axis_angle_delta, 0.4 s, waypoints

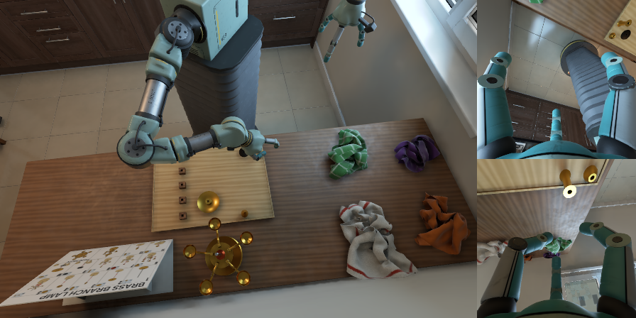R 411 -256 180, 35 40 -85, -16 92 36, 57, tips 0 -15 147, 42 24 146, -39 22 147. L 468 114 427, 0 0 -100, 0 -100 0, 142, tips 0 82 147, 71 -41 147, -71 -41 147. Base. Camera 544 -642 1010, -22 33 -92, 85 52 -2

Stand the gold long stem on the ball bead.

right position: 0.2 -0.2 -0.1; rotation: 0.62 0.78 0.01 0.2; gripper: 5.7; index: 0.0 0.0 0.0; middle: 0.1 0.0 -0.1
left position: 0.3 -0.2 -0.1; rotation: 0.67 0.71 0.20 0.2
base: -5.3 -5.5 9.8
